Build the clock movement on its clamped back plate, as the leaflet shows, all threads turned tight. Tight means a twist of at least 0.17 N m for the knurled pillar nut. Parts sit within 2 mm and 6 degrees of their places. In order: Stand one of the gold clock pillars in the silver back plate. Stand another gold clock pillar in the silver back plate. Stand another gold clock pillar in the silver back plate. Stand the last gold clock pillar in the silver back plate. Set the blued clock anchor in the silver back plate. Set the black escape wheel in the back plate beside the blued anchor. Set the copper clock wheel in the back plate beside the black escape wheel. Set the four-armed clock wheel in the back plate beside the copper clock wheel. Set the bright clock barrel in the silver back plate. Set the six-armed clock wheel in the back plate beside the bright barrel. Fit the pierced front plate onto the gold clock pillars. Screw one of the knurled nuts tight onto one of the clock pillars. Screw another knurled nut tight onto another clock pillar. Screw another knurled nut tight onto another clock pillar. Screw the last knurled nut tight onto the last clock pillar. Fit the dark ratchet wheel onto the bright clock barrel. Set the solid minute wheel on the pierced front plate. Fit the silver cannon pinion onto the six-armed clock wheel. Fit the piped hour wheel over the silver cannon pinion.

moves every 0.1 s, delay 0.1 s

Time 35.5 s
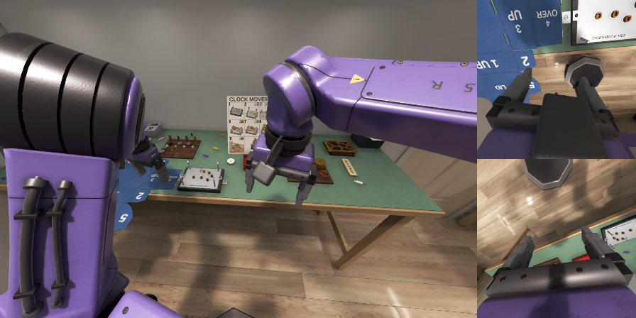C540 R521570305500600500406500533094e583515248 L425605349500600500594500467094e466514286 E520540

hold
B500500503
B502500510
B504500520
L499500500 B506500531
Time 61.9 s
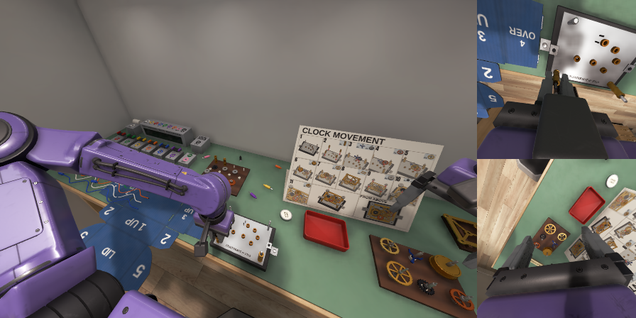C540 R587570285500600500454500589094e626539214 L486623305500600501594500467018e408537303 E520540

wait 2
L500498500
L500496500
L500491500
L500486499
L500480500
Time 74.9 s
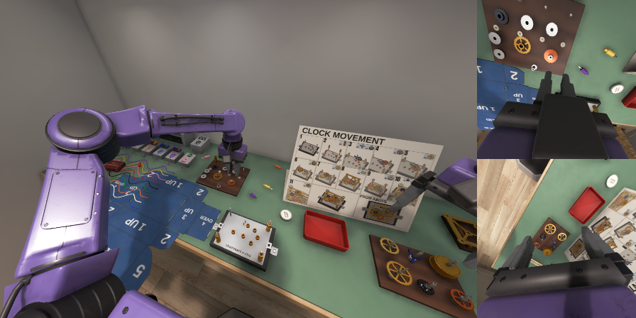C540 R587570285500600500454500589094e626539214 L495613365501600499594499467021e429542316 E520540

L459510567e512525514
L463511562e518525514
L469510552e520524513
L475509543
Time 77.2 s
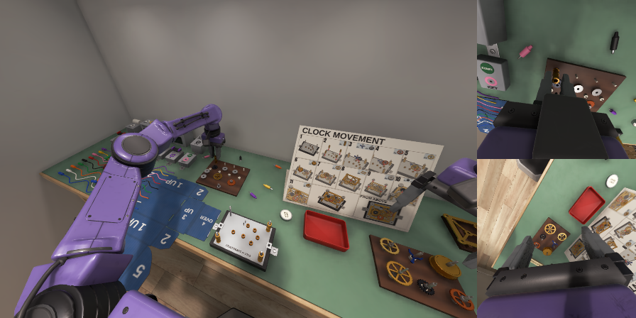C540 R587570285500600500454500589094e626539214 L473624401500600500594500467021e439560325 E520540

hold
hold
hold
L500500500500500500479
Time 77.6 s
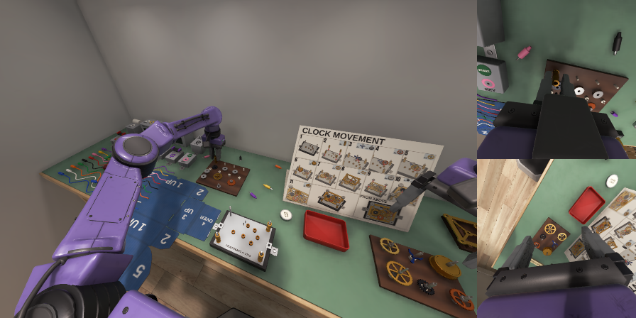C540 R587570285500600500454500589094e626539214 L473626401500600500594500467021e439561325 E520540

hold
hold
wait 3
L500496500
L500492500
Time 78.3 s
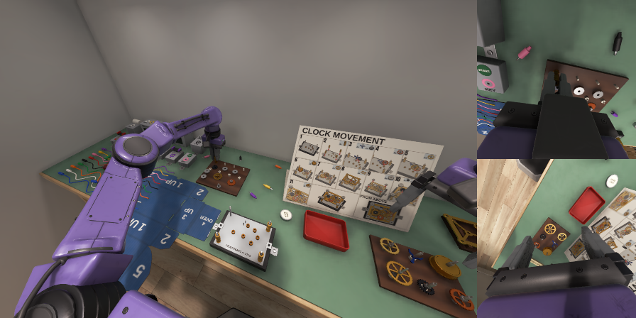C540 R587570285500600500454500589094e626539214 L473626401500600500594500467011e439561325 E520540

L500485500
L500478500
L500470499
L501464496
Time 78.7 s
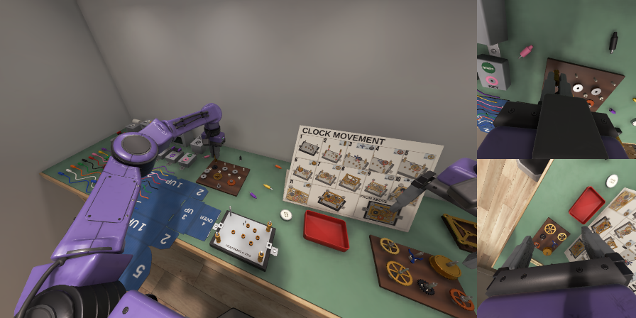C540 R587570285500600500454500589094e626539214 L473623401500600500594500467011e439559325 E520540

L503462488e490482494
L506464479
L509470466
L512478455
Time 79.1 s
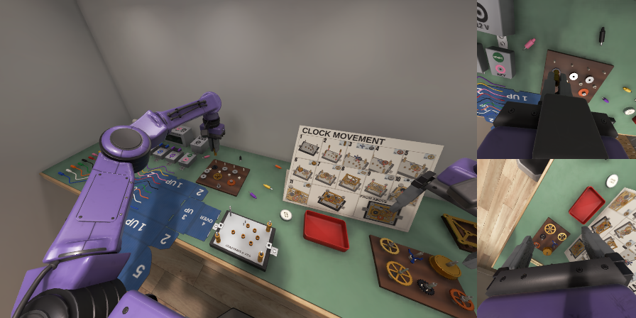C540 R587570285500600500454500589094e626539214 L474610398500600500594500467011e437553323 E520540

L516487441
L520495430e463478478
L522500422e466481478
L523503418499500500500e471484479
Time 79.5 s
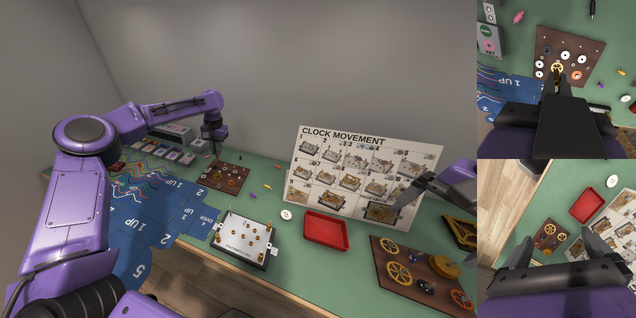C540 R587570285500600500455500589094e626539214 L479605381500600501594500467011e425544316 E520540

L523503417e477485481
L523504417e483486483
L522504421e489486485
L520504427e495487488
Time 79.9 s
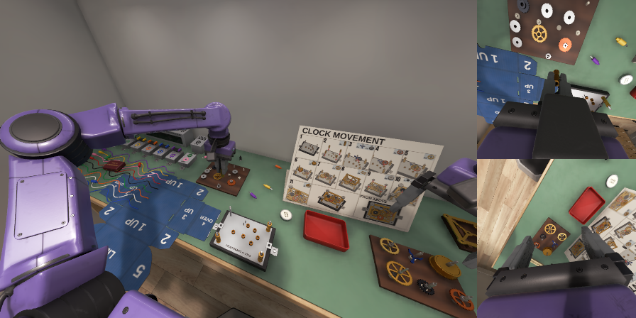C540 R587570285500600500454500589094e626539214 L487605355500600501594500467011e417539310 E520540

L517503437e499488490
L514502449e502490493
L510502463e503492495
L507501475e503495497
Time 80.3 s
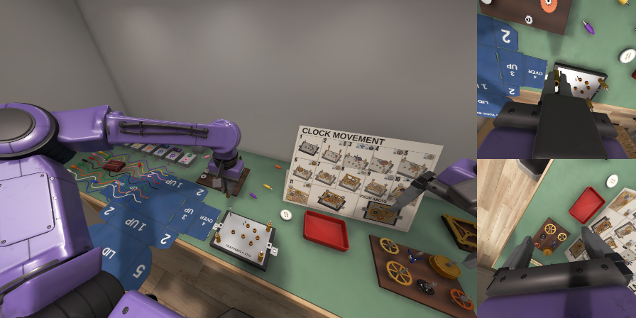C540 R587570285500600500454500589094e626539214 L493606333500600501594500467011e416535306 E520540

L504501486
hold
hold
hold
